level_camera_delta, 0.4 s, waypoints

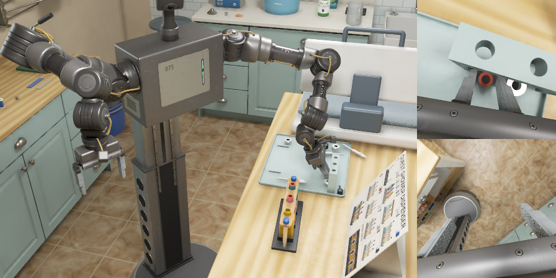R -314 823 1102, 0 100 0, -80 0 -60, 110. L 452 1206 1630, 49 87 -10, -21 0 -98, 33. Base. Camera 1230, -1 53 85, 100 3 0

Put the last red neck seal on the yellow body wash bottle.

R500500500 L500500500500500500478 B500500500
